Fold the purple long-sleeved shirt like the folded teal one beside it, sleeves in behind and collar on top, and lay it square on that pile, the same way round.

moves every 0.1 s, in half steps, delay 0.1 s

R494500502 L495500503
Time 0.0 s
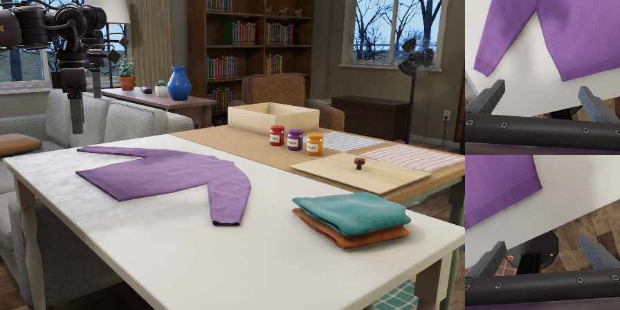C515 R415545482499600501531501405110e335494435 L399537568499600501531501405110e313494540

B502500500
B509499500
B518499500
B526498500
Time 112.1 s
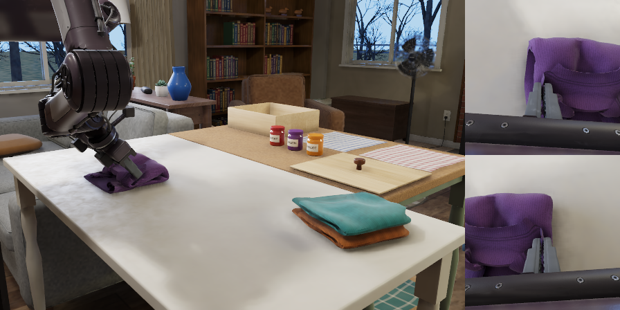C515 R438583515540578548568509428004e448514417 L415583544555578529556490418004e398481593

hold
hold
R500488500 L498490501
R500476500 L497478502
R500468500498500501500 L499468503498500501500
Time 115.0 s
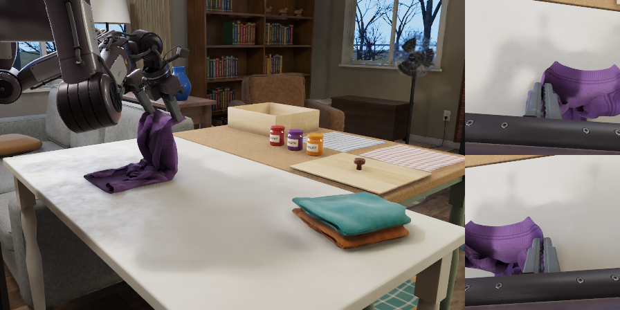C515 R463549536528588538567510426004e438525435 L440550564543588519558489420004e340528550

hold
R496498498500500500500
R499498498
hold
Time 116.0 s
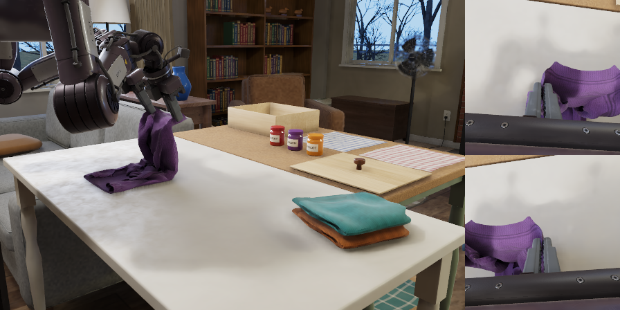C515 R463549535528588538567511426004e437525435 L440550564543588519558489420004e341528549

R479508483502500499500 L479506483502500499500
R475510480 L477510479
R474512479501500497500 L476512478502502499500
R474514479 L476516478502502496500
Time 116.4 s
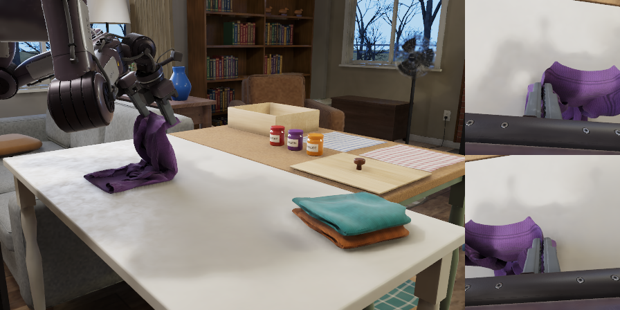C515 R459552532528588539567511426004e436524431 L435551560544588520558489419004e334525559

R474518479503500498500 L476518478
R471520478 L473520477501500497500
R471520478502500496500 L473520474502500496500
R478518481502500496500e471492474 L477522479
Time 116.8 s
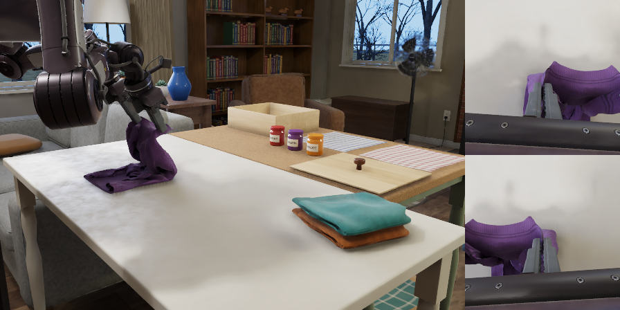C515 R452556527530586540567510427004e434521422 L429556555546586522558490419004e333508591

R481520482503500498500e460492472 L482522483501502497500
R480520484502500496500e470490472 L479522483502502496500
R482520483504500495500e483486475 L477522484502500496500
R480524484 L477526484503500498500
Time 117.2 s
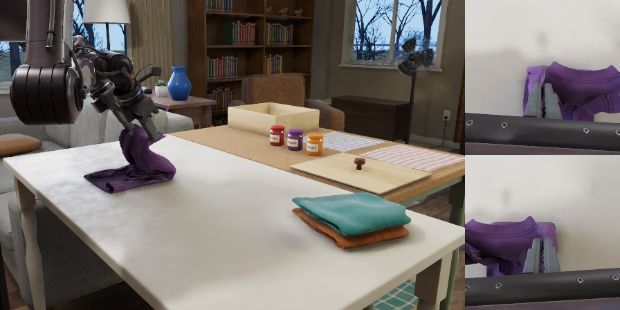C515 R449560524532585542568510427004e428519418 L426560552548584523557489419004e340496603

R479526483503500498500 L478530481503500498500
R481528482504500495500 L477532484503500498500
R482532483504500495500 L476534485503500498500
R480532484504500495500 L476536485505500497500
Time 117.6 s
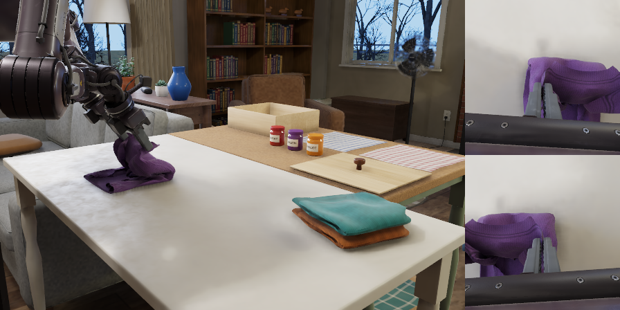C515 R445567520535583544568510427004e425516412 L422567549550583525558490419004e360484610

R480532484504500495500 L477536487505502497500
R483532485 L480534487503502498500
R485532488503498498500 L482532488503500498500e567498468
R486530490502500496500 L485530488503500498500e566500461
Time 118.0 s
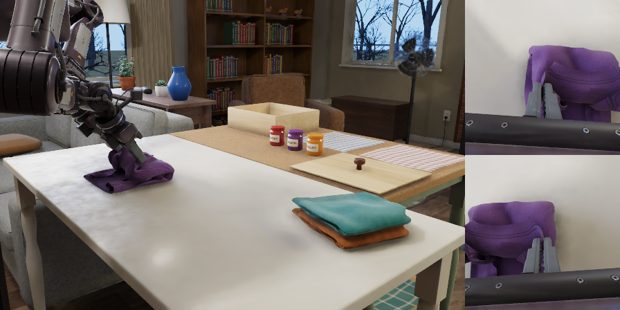C515 R441575517537580546568510428004e424513408 L417575546553580527557490418004e386478603

R489528491502500496500 L489528491503500498500e553508465
R490524492503500498500 L488526493502498499500e532518469
R491520494503500498500 L488522493502498499500e527520475
R491516494 L492516496
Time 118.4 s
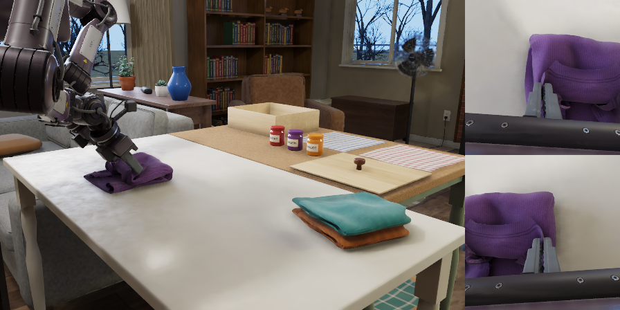C515 R439580516539579548568510428004e423513408 L416580544555579529556491418004e394480597

R495508496
hold
R500500500 L497498499499500498500
hold
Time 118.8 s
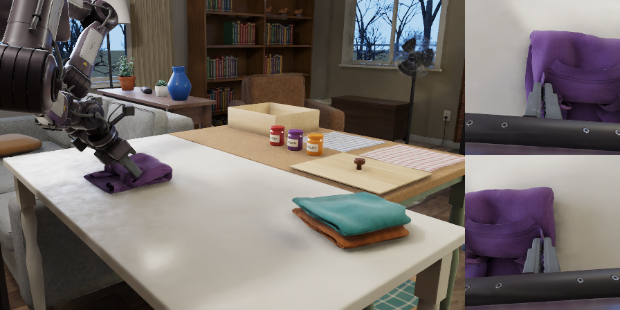C515 R438582515539578548568510428004e423513408 L415582544555579529557491418004e396482595

hold
L500500500
hold
hold
L497500499
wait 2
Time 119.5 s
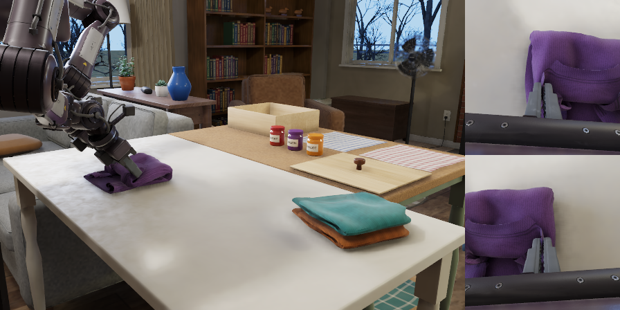C515 R438582515539578548568510428004e423513408 L415582544555578529557490418004e397481594

hold
R497500499499500498518 L499500498500500500518
hold
hold
L498498501
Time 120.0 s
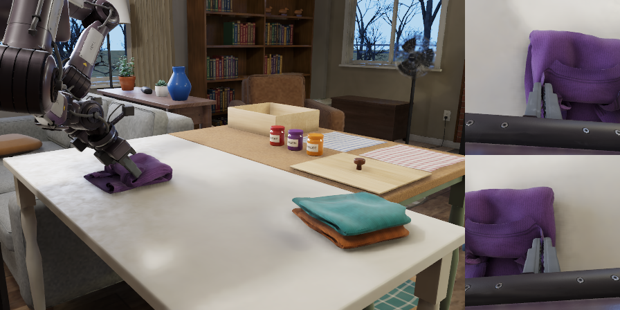C515 R438582515540578548568509428004e423513408 L415582544555578529557490418004e397481594

hold
hold
hold
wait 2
Re527502504
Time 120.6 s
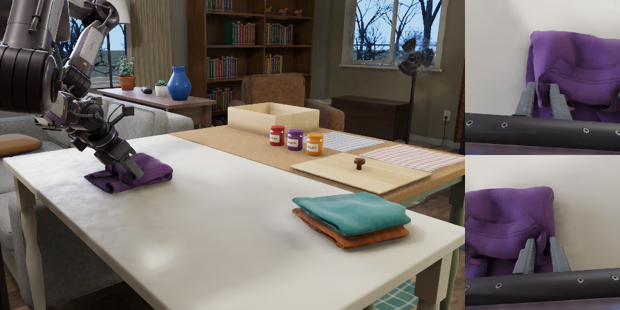C515 R438582515540578548568509428022e423513408 L415582544555578529557490418022e397481594

Re557504510
Re568504515
Re568504520
Re566502524
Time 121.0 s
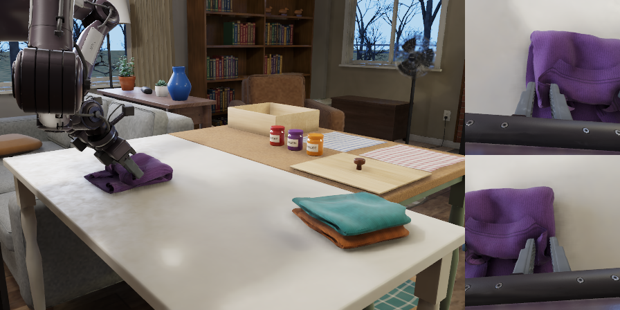C515 R438582515540578548568509428022e432513410 L415582544555578529557490418022e397481594

Re563500526
Re559498528
Re556498530
R500500500500500500500e554496531
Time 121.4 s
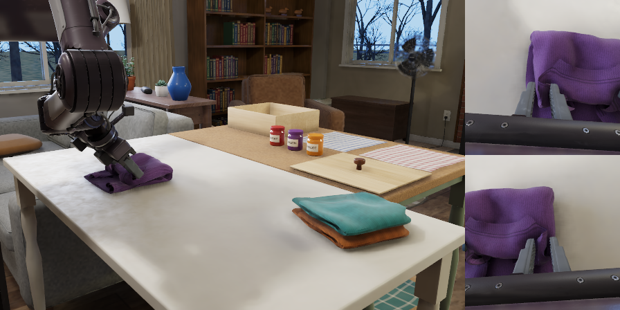C515 R438582515540578548568509428022e446514416 L415582544555578529557490418022e397481594

Re552494535
Re550494539
R497498499e548494540
Re545492542
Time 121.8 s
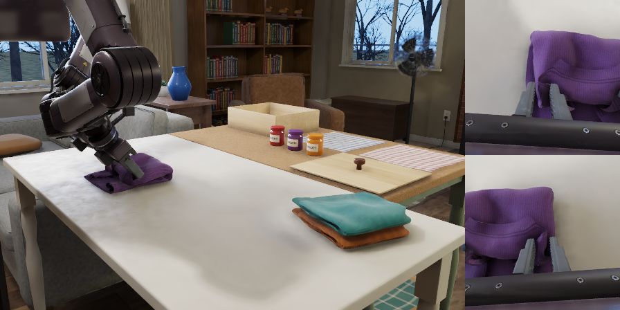C515 R438582515540578548568509428022e457513424 L415582544555578529557490418022e397481594

Re544490545
Re542488549
R496496498e530490538 L496496498
R494490494e513496516 L492490496
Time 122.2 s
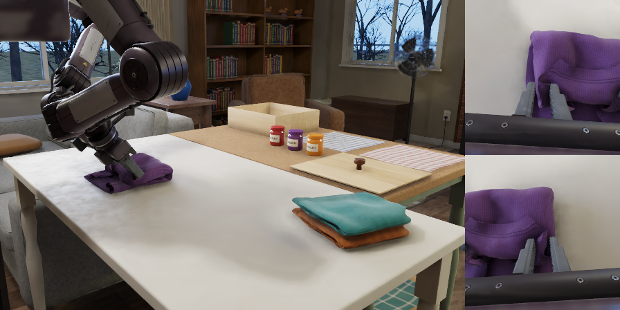C515 R438582515540578548568510428022e467511434 L415582544555578529557490418022e397481594

R488484489e501502502 L486484493
R485476484e496504498 L482476490
R485474488498500501500 L482476495500500500500
R491476501495500503500 L487480502498500504500
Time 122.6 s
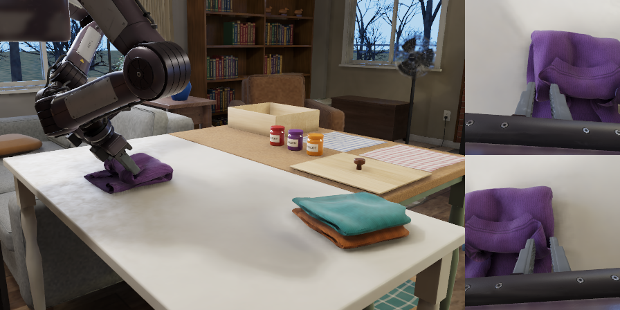C515 R436577512539579547568510428022e467511436 L412577542555579529557490418022e394481597

R494478509491502508500 L493484507496500508500
R494476513489502509500 L492484510491500508500
R493476514488502510500 L489482512491500508500e470464534
R493476514488502510500 L489482512492500510500
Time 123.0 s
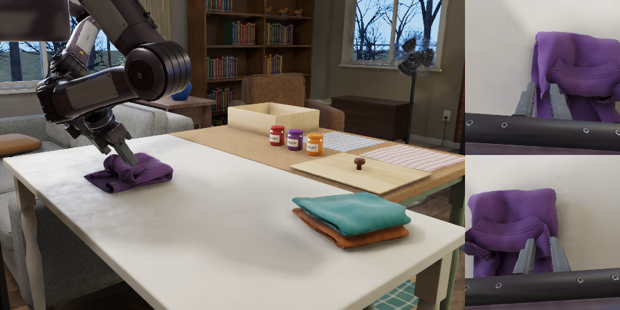C515 R435573515535584542567509426022e468511437 L410574544551583525557489419022e390478601

R492478517486502512500 L487482513491500511500
R490482518486502512500e500500500 L487482513491502511500
R490486521486502512500e480512484 L487484513491502511500e433480532
R494490523486500512500e454528473 L488486515489500512500e421486528
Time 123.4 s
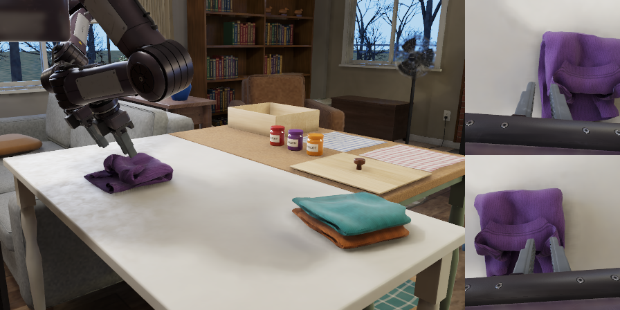C515 R434569519528591532565507425022e468511440 L408570547543588519557489419022e378472609

R495496522486500512500e437536477 L485488517488500510500e420488524
R498498523488502510500e436536494 L482488517489500509500e426488518
R503498527488502510500 L485490517491500511500e434490512
R505500530488500510500 L485492517489500512500e442490507
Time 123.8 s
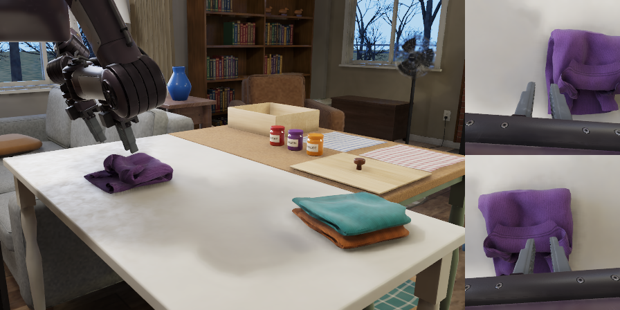C515 R434568525519596521564504423022e454519437 L404567552535593510559487420022e357469615

R507500529488500508500 L486494519488500510500e445484508
R510498529488502508500 L485494517489502509500e450484504
R511498531489502509500 L484494515489500509500e457486500
R510498529491500508500 L484496515491500511500e462492501
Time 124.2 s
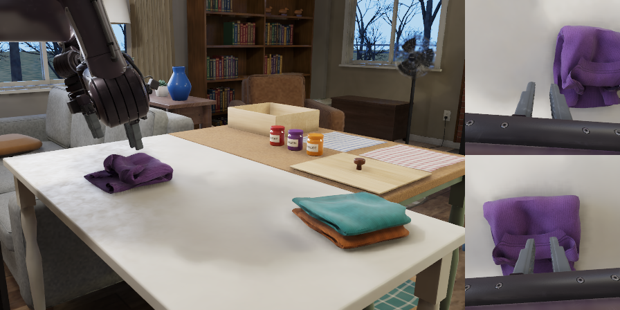C515 R436568532512599511563501423022e447524445 L401566556527596501559484421022e346466616

R510498527492500506500 L487496513491500508500e467492498
R509498525492502506500 L488496510493500507500e470494498
R507500517494500506500 L491498508496500505500e479500497
R504500507
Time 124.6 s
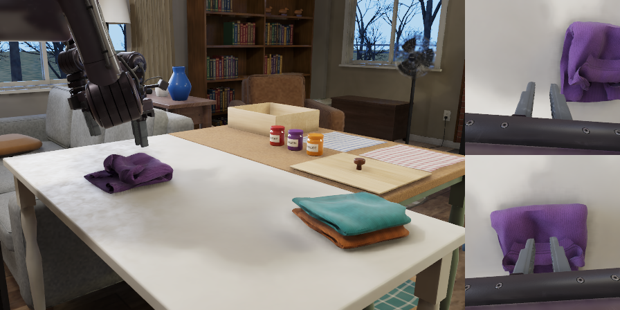C515 R437568538508600505563500422022e444525451 L399566559522597496560483422022e340465615

R502498499500500500500 L499498498
hold
hold
hold
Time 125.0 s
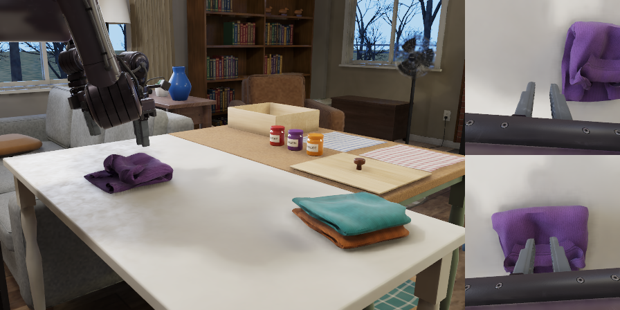C515 R438568538507600505563500423022e443526453 L399566559522597496560483422022e339465615

hold
L502502499
hold
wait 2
Re492502496
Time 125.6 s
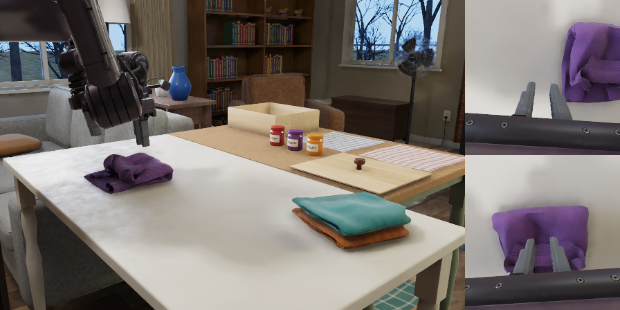C515 R438568538507600505563500423022e443526453 L399566559522597496560483422022e339465615

Re483504489
Re476506485
Re473506484
Re474504486
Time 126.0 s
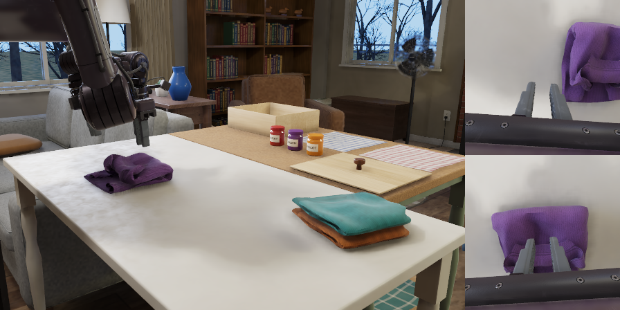C515 R438568538507600505563499422022e440527451 L399566559522597496560483422022e339465615

R499500498502500499534e473504489
R500506500499500503500e473506499
R504512502496500508500e470506513
R507518503492500510500e469506523
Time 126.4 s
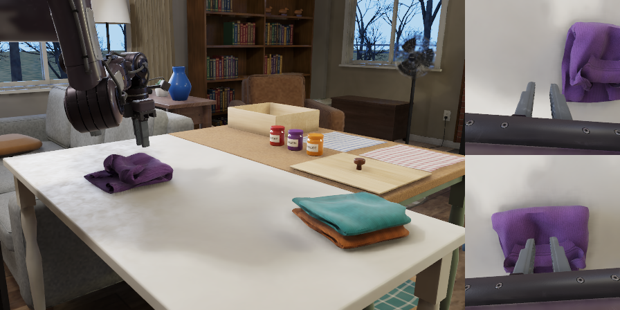C515 R438569538506600505563500422022e435528448 L399566559522597496560483422022e339465615

R504522502491500511500e469506525
R500524500490500514500
R499526498490500514500
R498530497490500514500
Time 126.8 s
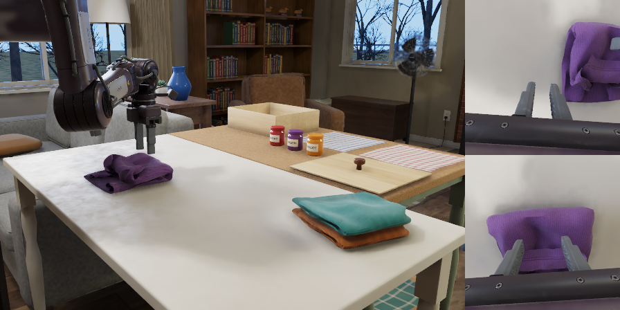C515 R439574539497600498563500422056e428529453 L399566559522597496560483422022e339465615

R501498497500500500500
R501484497
hold
hold
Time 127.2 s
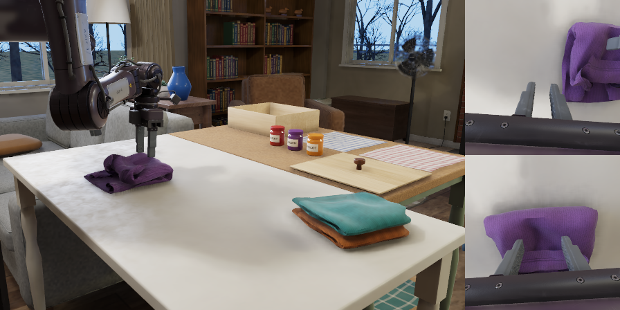C515 R439575539494600495563500423056e426529455 L399566559522597496560483422022e339465615

hold
R500500500
R499510498502500499500
R498522497503500498500
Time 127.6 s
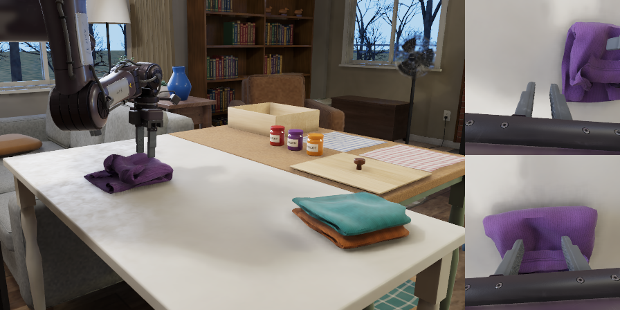C515 R439575539494600495563500422056e426529455 L399566559522597496560483422022e339465615

R497528495503500498500
R495524496502500496500
R492520496502500496500
R490518492
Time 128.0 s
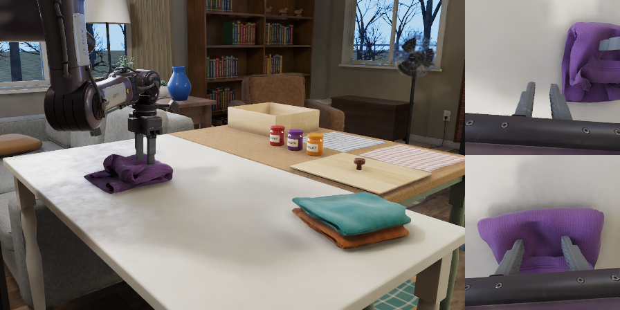C515 R438581539496600497563500422056e424529453 L399566559522597496560483422022e339465615

R486512486
R480506480
R477500479
R477496479
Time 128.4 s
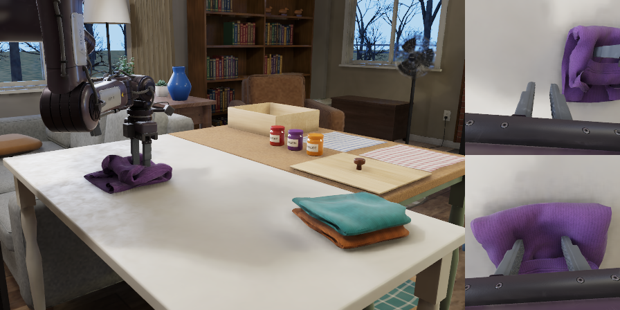C515 R435584537497600498563500422056e423529450 L399566559522597496560483422022e339465615

R478494481
R480494480
R480494480502500499500
R479492483503500498500
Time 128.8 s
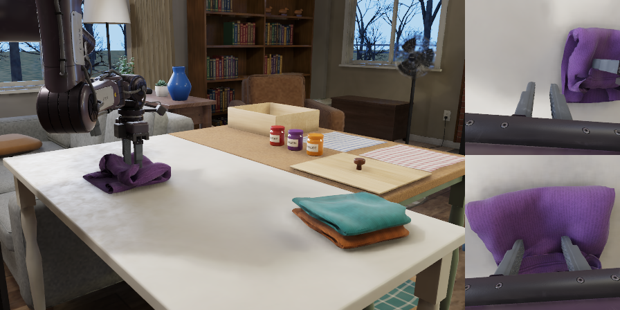C515 R430583533497600498563500422056e424529446 L399566559522597496560483422022e339465615

R482492483
R482492483502500499500
R483494485501500497500
R486494486
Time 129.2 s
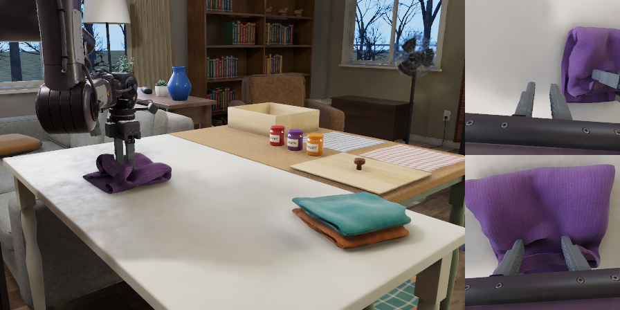C515 R426581529499600499563500423056e426528441 L399566559522597496560483422022e339465615

R493496490502500499500
R497496495
hold
hold
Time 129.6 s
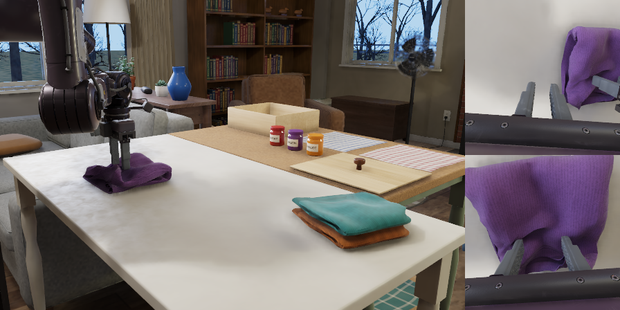C515 R424580528500600500563500422056e428527439 L399566559522597496560483422022e339465615

hold
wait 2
R502500499
hold
hold
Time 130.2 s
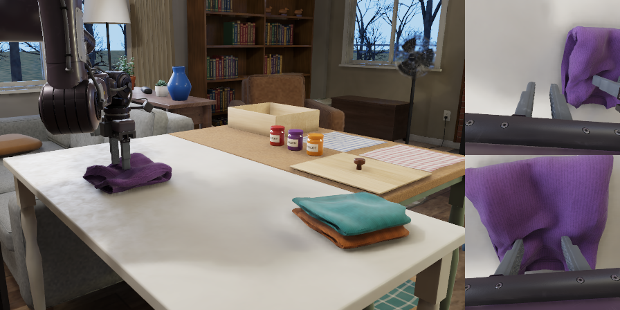C515 R424581528500600500563500422056e428527439 L399566559522597496560483422022e339465615

hold
R500490493503500501494 L500500493500500500522
R502482489 L500502486e506512498
R502476484504500499500 L503504479498500501500e509520499
R502472482507500500500 L503504476e513520498
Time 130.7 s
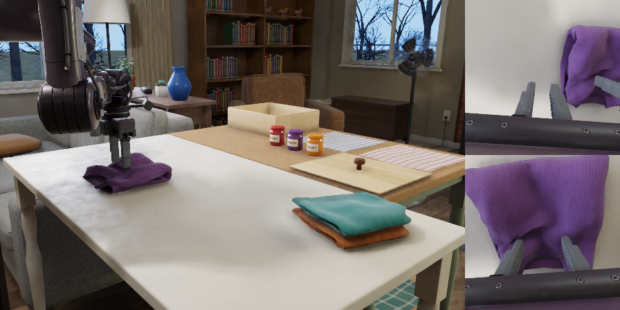C515 R425579527500600501563501422056e428527438 L399566558522597496560483422022e340466615

R503474476507500500494 L503506472498500501500
R504480473507500503500 L503506469497500502500
R506488470508500504500 L502508467497500502500
R506494465509500503500 L502508467497500502500
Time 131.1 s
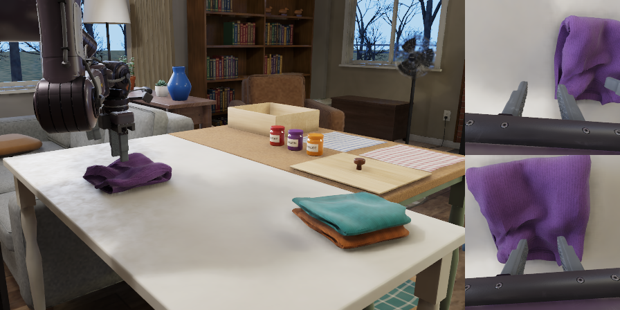C515 R425573522499600507563506423044e428525431 L400568552521598493560482422044e345471615

R505496463509500503500 L501508466
R503496462509500503500 L504508466497500499500
R505496461509500503500 L504506466496500501500
R507498460507500503500 L502506470
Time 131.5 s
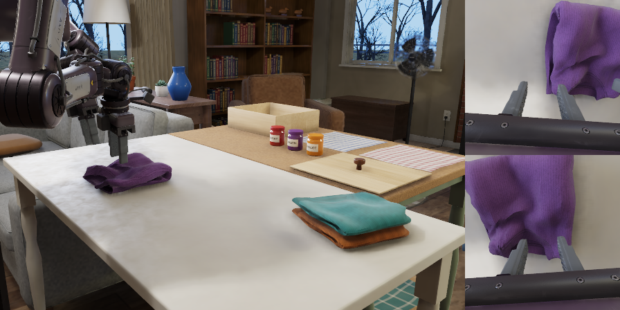C515 R427572515496599514563513423044e417521420 L401570545520598491561481423044e351475614

R506498462507500503500 L501506473498502501500
R505498468507500503500 L502506474498502501500e528510496
R503500472504500502500 L501504480498500501500
R503500476503500501500 L501502487
